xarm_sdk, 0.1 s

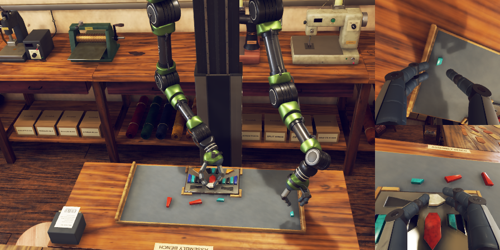R 483 -18 918, 81 -11 -58, 1 -98 19, 28, tips 0 -24 145, 12 18 146, -12 23 147. L 623 343 957, 0 -1 -100, 23 -97 1, 34, tips 0 26 145, 12 -25 146, -12 -25 147. Base. Camera 1913 122 2356, -78 -12 -61, -10 99 -7
right.set_servo_cartesian([483.2, -18.2, 918.3, 161.6, -52.6, 15.1])
right.set_gripper_position(186)
right.move_thumb(0.0, -24.2, 145.3)
right.move_index(11.5, 18.1, 145.6)
right.move_middle(-11.5, 22.6, 146.9)
left.set_servo_cartesian([622.6, 342.9, 957.0, 179.7, 0.0, 13.1])
left.set_gripper_position(226)
left.move_thumb(0.0, 26.0, 145.0)
left.move_index(11.5, -24.6, 146.5)
left.move_middle(-11.5, -24.7, 146.8)
base.move(0.0, 0.0, 0.0)

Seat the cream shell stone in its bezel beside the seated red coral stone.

right.set_servo_cartesian([483.3, -17.7, 907.6, 161.6, -52.6, 15.1])
right.set_gripper_position(169)
right.move_thumb(0.0, -23.2, 145.3)
right.move_index(11.5, 18.0, 145.7)
right.move_middle(-11.5, 21.6, 146.9)
left.set_servo_cartesian([622.7, 342.8, 957.0, 179.7, 0.0, 13.1])
left.set_gripper_position(224)
left.move_index(11.5, -24.6, 146.4)
left.move_middle(-11.5, -24.6, 146.0)
base.move(-0.1, 0.0, 0.0)
